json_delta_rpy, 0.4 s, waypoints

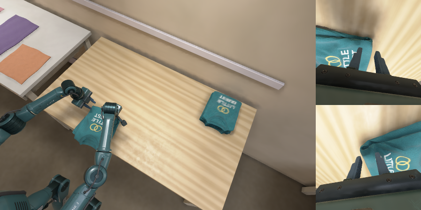R 664 -84 871, 13 19 -97, -99 0 -14, 35. L 665 88 869, 15 -21 -97, 99 1 15, 32. Base. Camera 400 -482 1844, 42 20 -89, 48 -88 3

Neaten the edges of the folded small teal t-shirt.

{"right": {"position": {"x": -17.7, "y": 0.6, "z": 48.6}, "rotation": {"roll": 1.8, "pitch": -2.8, "yaw": 0.4}, "grip": 0.36}, "left": {"position": {"x": -18.8, "y": -4.8, "z": 49.5}, "rotation": {"roll": -1.6, "pitch": -2.8, "yaw": -0.4}, "grip": 0.37}}
